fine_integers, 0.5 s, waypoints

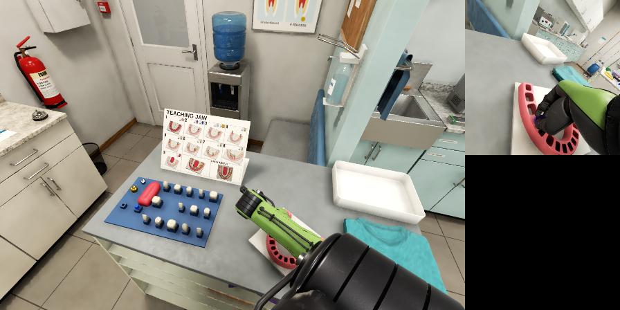R 311 -437 66, 1 -1 -100, -52 -86 0, 5, tips 15 36 124, 24 54 126, 5 59 125, -10 44 56. Base. Head -42 42. Camera 113 -56 781, 55 -50 -67, -67 -74 0
31138,-43659,6623,30217,-8388,224,494,1543,3633,12399,2443,5382,12567,523,5874,12508,-990,4355,5562,0,0,0,-7317,7324

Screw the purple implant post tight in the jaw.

30828,-43748,6484,30305,7501,-199,1921,1543,3034,12399,2367,6490,12472,625,6400,12514,-984,4026,6415,-10,0,1,-7317,7324
